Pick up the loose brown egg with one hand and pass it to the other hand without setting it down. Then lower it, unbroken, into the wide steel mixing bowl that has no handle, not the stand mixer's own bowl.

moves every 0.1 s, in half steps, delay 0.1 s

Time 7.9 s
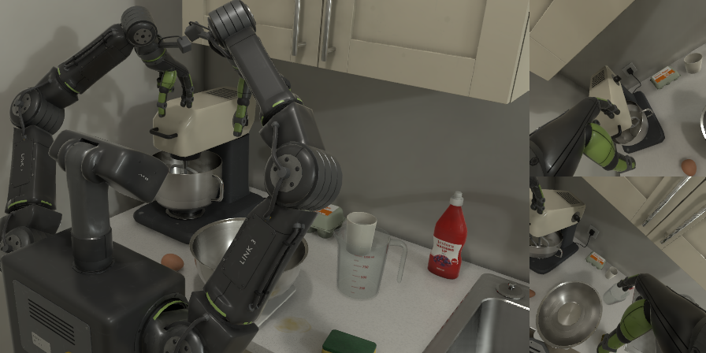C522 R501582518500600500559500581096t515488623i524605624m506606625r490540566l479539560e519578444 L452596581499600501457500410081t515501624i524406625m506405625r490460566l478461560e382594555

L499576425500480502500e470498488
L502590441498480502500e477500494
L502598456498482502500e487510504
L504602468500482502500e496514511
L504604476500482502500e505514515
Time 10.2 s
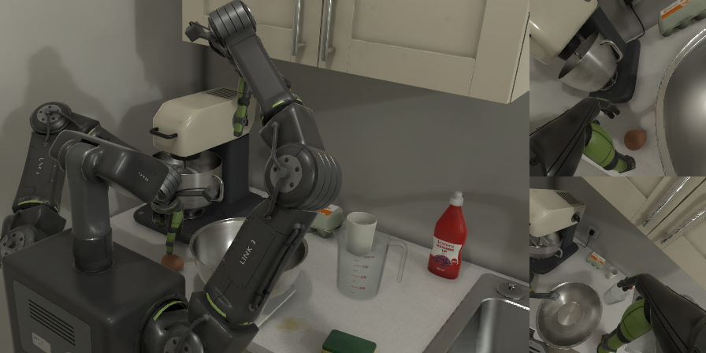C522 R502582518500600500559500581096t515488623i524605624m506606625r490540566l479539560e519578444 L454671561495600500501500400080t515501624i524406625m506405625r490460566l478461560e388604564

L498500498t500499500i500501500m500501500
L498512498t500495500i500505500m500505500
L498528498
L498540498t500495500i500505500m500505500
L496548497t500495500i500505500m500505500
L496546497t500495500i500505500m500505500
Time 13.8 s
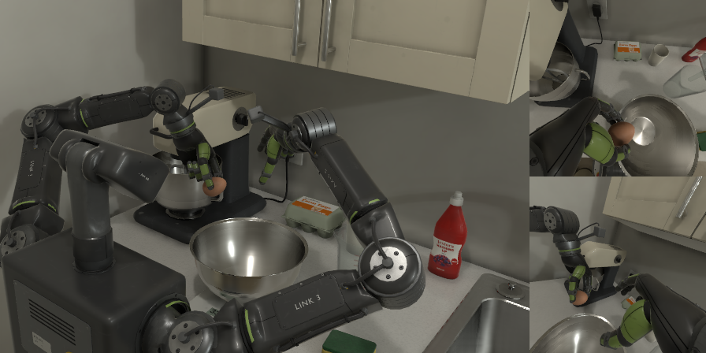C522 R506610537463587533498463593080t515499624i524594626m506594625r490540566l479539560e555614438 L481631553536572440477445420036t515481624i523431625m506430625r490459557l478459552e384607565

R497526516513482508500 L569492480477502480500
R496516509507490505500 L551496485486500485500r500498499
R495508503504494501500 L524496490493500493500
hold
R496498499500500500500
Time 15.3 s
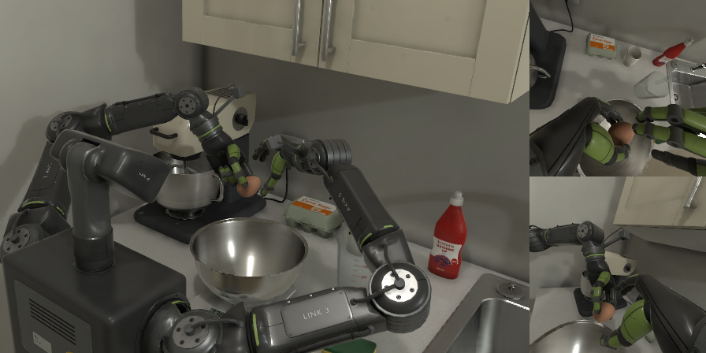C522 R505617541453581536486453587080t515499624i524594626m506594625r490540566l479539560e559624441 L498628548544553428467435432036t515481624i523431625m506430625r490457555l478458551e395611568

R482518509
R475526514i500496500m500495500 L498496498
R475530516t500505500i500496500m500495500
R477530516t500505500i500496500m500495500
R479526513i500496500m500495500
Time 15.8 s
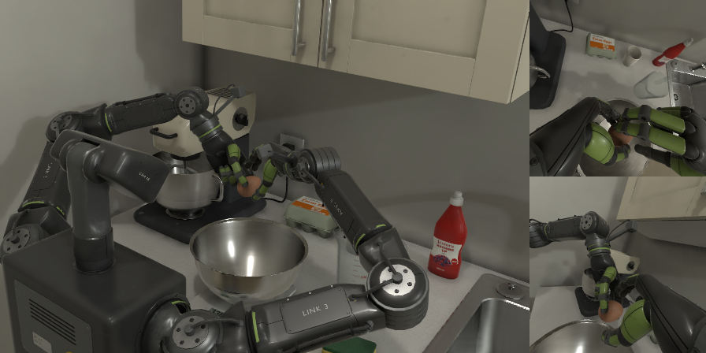C522 R501623545453581536486453587068t515505624i524589626m506587625r490540566l479539560e559623442 L498628548544553428467435432036t515481624i523431625m506430625r490457555l478458551e395610568

R486518508t500504500i500496500m500495500
R491512503t500504500i500496500m500495500
R494504501t500504500i500496500m500495500
Rt500504500i500496500m500495500
Rt500504500i500495500m500495500
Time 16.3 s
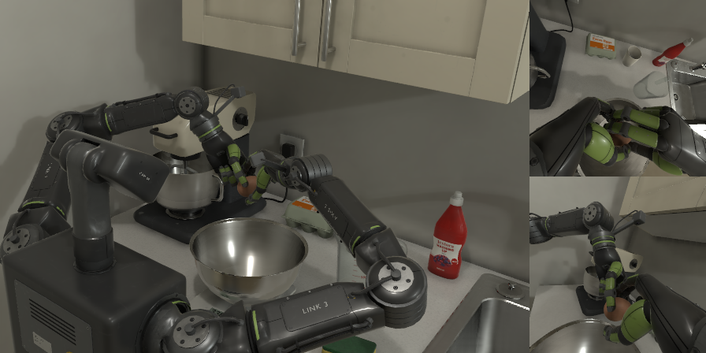C522 R498627547453581536486453587055t515511624i523583626m506580625r490540566l479539560e559624445 L498628547544553428467435432036t515481624i523431625m506430625r490457555l478458551e395610568

Rt500504500i500495500m500495500
Rt500504500i500495500m500495500
Rt500504500i500495500m500495500
Rt500504500i500495500m500495500
Rt500504500i500494500m501500500
R498498498t500504500i500494500
Rt500505500i500497500
Rt500503499i500498499m500496499
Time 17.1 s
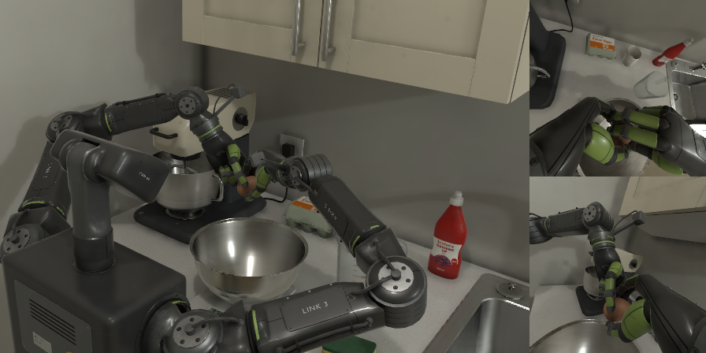C522 R498627547453581536486453587039t515519625i524572626m507573626r490540566l479539560e559624445 L498628547544553428467435432036t515481624i523431625m506430625r490457555l478458551e395610568

Rt501507499i499496499m499493498r500500497l500500498
Rt501507498l501500497 Lt500495499i500502499m500502499
Rt501508499i499494499r500500497 Lt500499500i500499500m500499500
Rm500494499r500500497l501501497 Lt500502500i500498500m500498500
Rr500500497 Lt500504500i500496500m500496500
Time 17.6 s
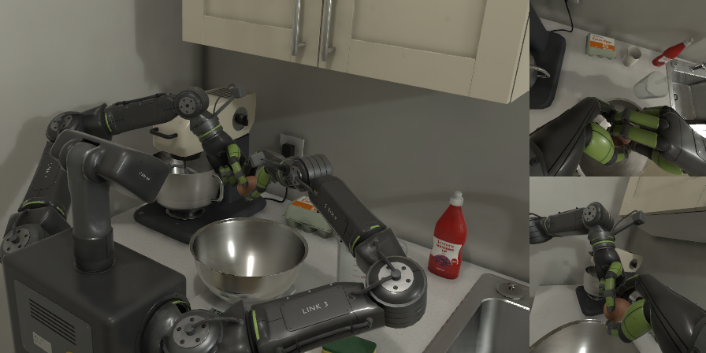C522 R498627547453581536486453587037t515520624i523572626m506572625r490540563l479539557e559624445 L498628547544553428467435432038t515482625i524430625m506429625r490457555l478458551e395610568

Ri500495499l500500498 Lt500510500i500487500m500488500r500501502l500501501
Rt500509499i500496499m500496499r500500497l500500498 Lt500510500r500504504l501502505
Lt500505500r500501505l500501504
Rr500501497l500501498 Lr500501503l501502504
Lt500498500r500500506l500501504
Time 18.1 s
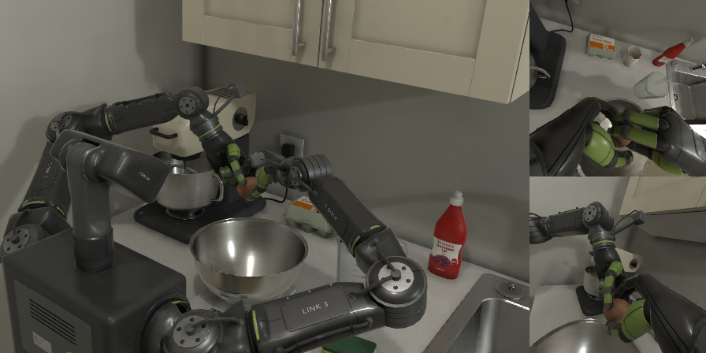C522 R498627547453581536486453587037t515519625i524570625m506571625r490540559l479540554e559624445 L498628548544553428467435432060t515492625i524417625m506417626r490459560l478460555e395610568

Ll501501504
R503488492498500500500r500501498l500501498 L495496503l500499503
R513470482496500497500 L488488512r500500502l501500502e492496497
R510478467489500494500 L472476530e482496497
R494510454476502488500r499502499 L450460552e471502501
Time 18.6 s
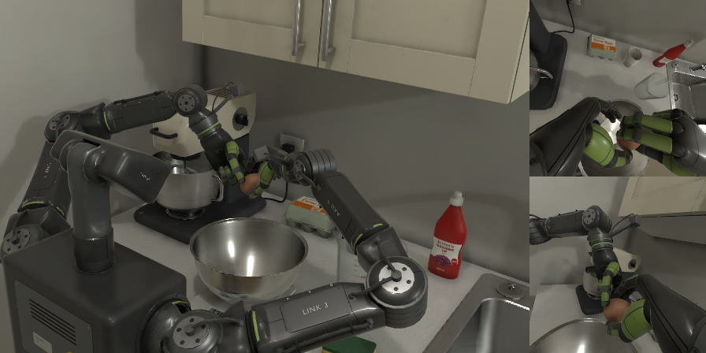C522 R500624544454582534486455588036t515519625i524571625m506571625r490542556l478542551e559624444 L496626550544553428467435432058t515490625i524417625m506417626r490460565l479461559e394610568

R483546458469502482500 L442458555e467504500
R484572477467502480500 L444472541e467506500
R489586492467502480500 L461486524e476506500
R492590499467502482500e488482534 L482494507
R494580499470502485500
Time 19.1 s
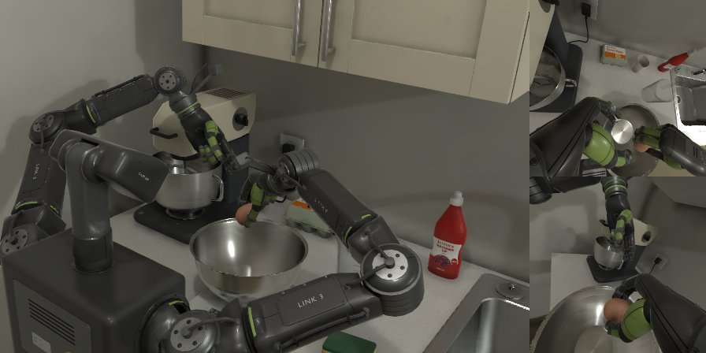C522 R498642537469595508483486597036t515519625i524571625m506571625r490543556l478542551e557619444 L484619561545553428466435432058t515490625i524417625m506417626r490460566l479461560e386611568

R496562497480502488500 L501498496
R498540498491502492500
R498514498
R498500498500500500500
Rt502510499
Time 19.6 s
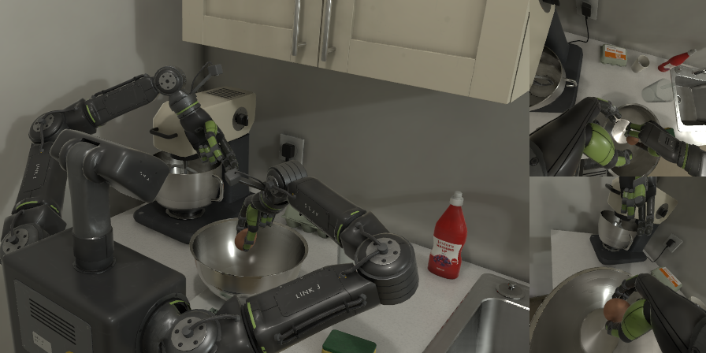C522 R497654536476597496484500599036t515519625i524571625m506571625r490543556l478542551e555617450 L484619561544553428467435432058t515490625i524417625m506417626r490460566l479461560e385611568

hold
hold
R499518496
R499540494
R499558494
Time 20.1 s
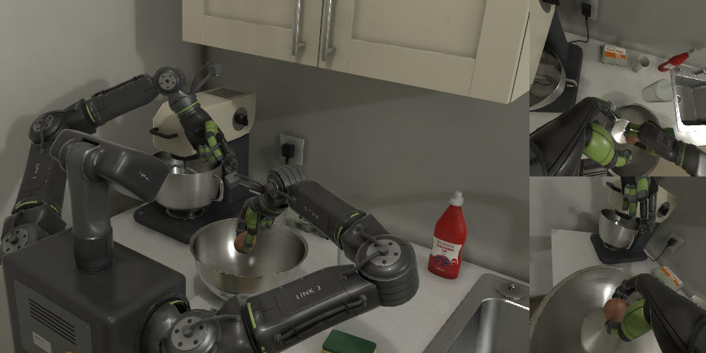C522 R497657536476597496484500599036t516520625i524571625m506571625r490543556l478542551e556618450 L484619561544553428467435432058t515490625i524417625m506417626r490460566l479461560e385611568

R497568491t500509498e508524499
R497570491e506520499
R499564494
R499548496
R498530498
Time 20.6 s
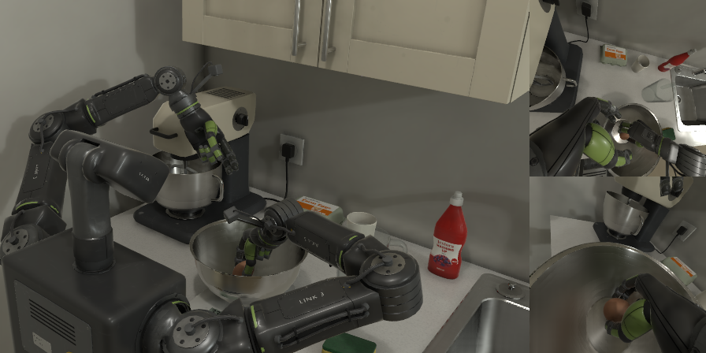C522 R497675534476597496483500599036t516520624i524571625m506571625r490543556l478542551e558624450 L484619561544553428467435432058t515490625i524417625m506417626r490460566l479461560e385611568

R498518498
R500512498
R500508498
R498504500
R498502498
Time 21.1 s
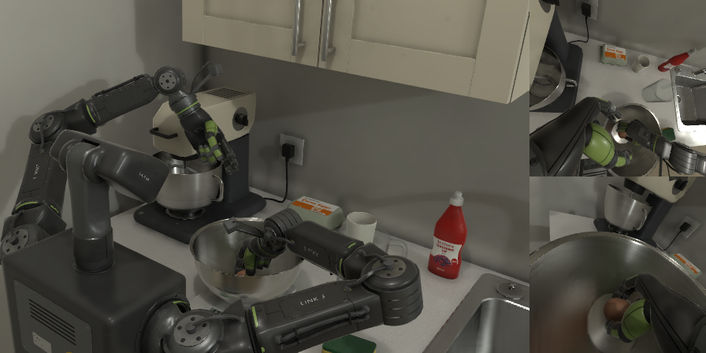C522 R497680535476597496484500599036t516520624i524571625m506571625r490543556l478542551e559627450 L484619561544553428467435432058t515490625i524417625m506417626r490460566l479461560e385611568

hold
hold
hold
Rt500504500i500498500m500498500
Rt500500501i500499500m500499500
